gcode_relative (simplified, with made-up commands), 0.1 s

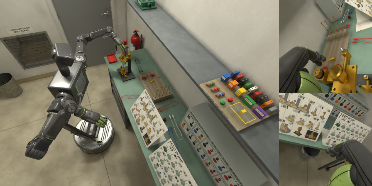R 303 -314 1205, -1 0 -100, 100 1 -1, 96, tips 15 -12 123, 21 106 124, 4 106 125, -13 107 122, -28 104 102. L 334 534 1146, 17 -11 -98, -83 52 -20, 95, tips 15 9 124, 22 -103 125, 6 -99 126, -10 -40 66, -22 -39 60. Base. Camera 585 -732 2114, -1 60 -80, 100 7 4

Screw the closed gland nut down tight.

T2 G91 G1 X0.0 Y0.0 Z0.0 A0.0 B0.0 C0.0 S96.0
